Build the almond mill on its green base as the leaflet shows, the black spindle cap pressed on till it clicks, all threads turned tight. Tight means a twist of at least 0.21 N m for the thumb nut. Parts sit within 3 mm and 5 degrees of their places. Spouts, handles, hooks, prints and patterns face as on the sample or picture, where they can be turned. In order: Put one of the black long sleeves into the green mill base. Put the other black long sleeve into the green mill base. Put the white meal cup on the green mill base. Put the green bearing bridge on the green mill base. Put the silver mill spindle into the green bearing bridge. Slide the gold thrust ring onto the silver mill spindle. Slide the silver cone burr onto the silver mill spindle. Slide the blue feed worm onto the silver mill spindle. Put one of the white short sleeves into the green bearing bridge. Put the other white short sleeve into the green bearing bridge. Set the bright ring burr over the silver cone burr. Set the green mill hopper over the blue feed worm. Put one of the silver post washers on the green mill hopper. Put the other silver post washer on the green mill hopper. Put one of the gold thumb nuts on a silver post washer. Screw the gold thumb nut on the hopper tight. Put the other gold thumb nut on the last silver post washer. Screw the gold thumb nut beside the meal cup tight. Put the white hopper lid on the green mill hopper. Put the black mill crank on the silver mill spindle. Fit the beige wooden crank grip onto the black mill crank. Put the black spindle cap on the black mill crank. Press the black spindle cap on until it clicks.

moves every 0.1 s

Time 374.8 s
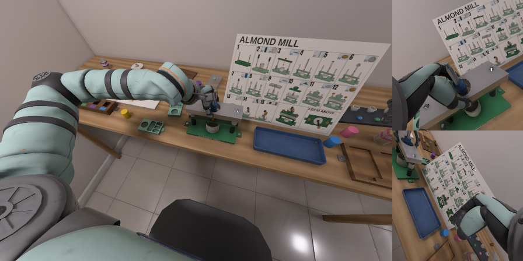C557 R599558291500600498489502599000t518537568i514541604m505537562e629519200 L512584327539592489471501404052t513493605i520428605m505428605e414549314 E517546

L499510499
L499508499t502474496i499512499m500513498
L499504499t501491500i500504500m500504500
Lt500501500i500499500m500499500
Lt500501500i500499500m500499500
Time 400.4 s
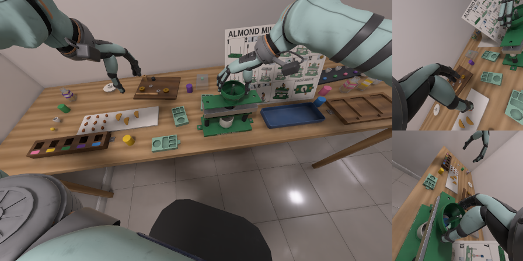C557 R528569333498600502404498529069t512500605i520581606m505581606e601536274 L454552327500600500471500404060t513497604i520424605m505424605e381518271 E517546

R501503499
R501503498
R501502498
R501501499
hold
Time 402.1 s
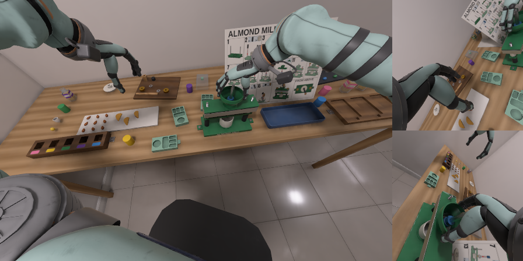C557 R528574332498600501404498529068t512499605i519580606m505581606e601539274 L454552327500600500471500404060t513497604i520424605m505424605e381518271 E517546

R502498498
R503499498
R502501498
R502502498t501514501i499491501m501493500
Rt500499500i500499500m500499500
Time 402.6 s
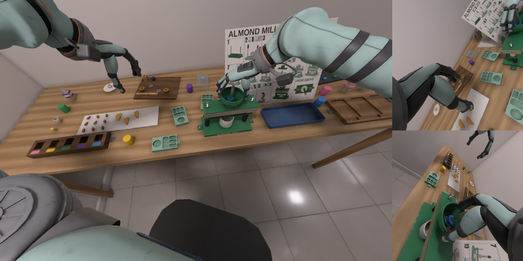C557 R528575332498600502404497529069t512500605i519581606m505581606e602540274 L454552327500600500471500404060t513497604i520424605m505424605e381518271 E517546

Ri500501500m500501500
Rt500498500m500501500
Rt500498500i500501500m500501500
Rt500497499i500501500m500502500
Rt500495499i500503499m500505500
Rt501495499i500504500m501506500
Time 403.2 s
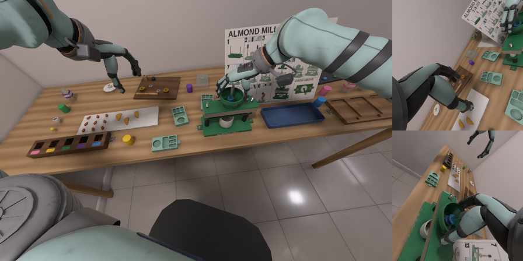C557 R528575332498600502404498529080t512494604i520586605m505587606e602540274 L454552327500600500471500404060t513497604i520424605m505424605e381518271 E517546

Rt501495499i500504499m501504500
Rm500501499
Rm500500499
hold
Rt500499500
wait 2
Li500499500
Lt500503500i498496500m500511497
Ri501501500 Lt500508500i496491500m499529485
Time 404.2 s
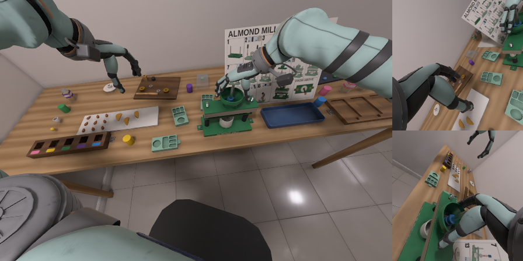C557 R528575332498600502404498529081t513490603i520589604m505589605e602540274 L454552327500600500471500404060t513498604i519423605m505426605e381518271 E517546

Lt500512499i495490499m499535469
Lt500511499i495491498m500527461
Ri500499500
hold
hold
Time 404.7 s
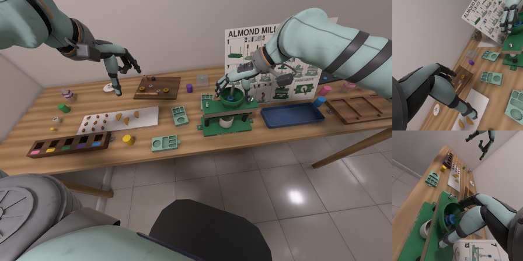C557 R528575332498600502404498529081t513490603i520588604m505589605e602540274 L454552327500600500471500404061t513511603i513411604m505463564e381518271 E517546

hold
hold
hold
R500489498 L498503508500498500500t500491501i499509500
R500480498 L495508518500495500500t500488497i499516491
R501475499 L492513528500493500500t500485491i500517488
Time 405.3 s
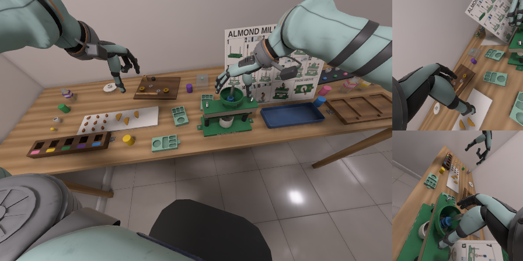C557 R528570332498600502404498529081t513490603i520588604m505589605e601538274 L452555333500600500476500403045t513501603i512425601m505463563e381519273 E517546

R502472499500501500500 L490517535500491500500t500487487i500512488
R510469494499505500500 L489519539501490500500t500490489i501510494
R519471488499509500500 L489519540501489500500t501489494i501509498
R528481482500512500500 L490519540501489501500t501490497i501504499
R534492479500515500500e530488470 L490519541501489501500t500497499i500503500
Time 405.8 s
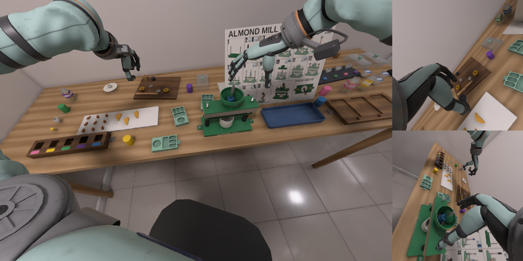C557 R538557327498600502410498544081t513490603i520588604m505589605e608529268 L446567355500600499495499400021t514484591i514437591m505463563e385526285 E517546

R536497478499517500500 L489519541501490501500t500497499i500502500
R536498478499517500500 L488520541501490500500t500499500
R536498478499517500500 L488520541502489500500i500501500
R536498478499517500500 L488519541502489501500t500501500i500502500
R536498478499516500500 L489519541501489501500t500497499i501505498m501500498
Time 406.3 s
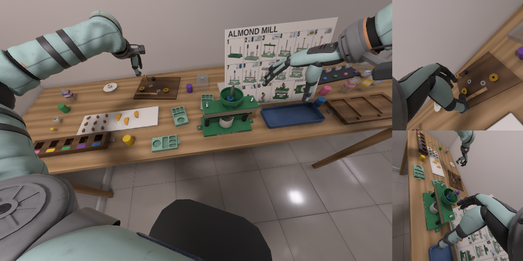C557 R558557315498600501430498571081t513490603i520588604m505589605e623524247 L439578379500600499515499401019t514483590i514440591m505463563e392536298 E517546

R536498478499516500500 L489520542501489500500t500499500i500499500m501500500
R535498479499517500500 L489521541502490500500i500498500
R535498479499517499500 L489523538502490500500m500500501
R535497478499516499500 L491527529501492501500
R535497478499516500500 L494530520501495501500
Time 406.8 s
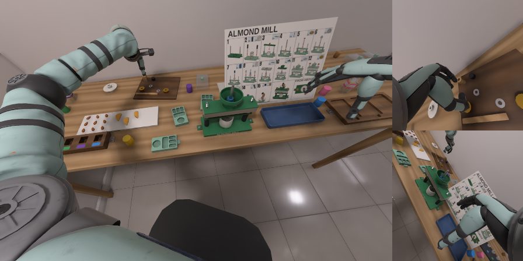C557 R577556303499600501456499590081t513490603i520588604m505589605e630521224 L433593399500600499532499405018t514482590i514439591m505463563e406547309 E517546

R535497478499517500500 L497526511502497500500
R535498478499517499500 L499518504
R533498480499515499500 L500509500
R530498482499514500500
R523498486499511500500
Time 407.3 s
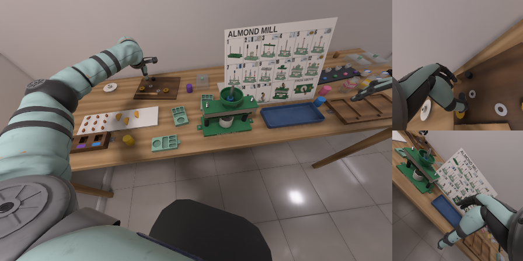C557 R595556293499600500484500599081t513490603i520588604m505589605e630520204 L433601401500600500534500406018t514482590i514439591m505463563e409552311 E517546

R515498490500507499500
R507499495500504499500
R502499498
hold
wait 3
R499498499
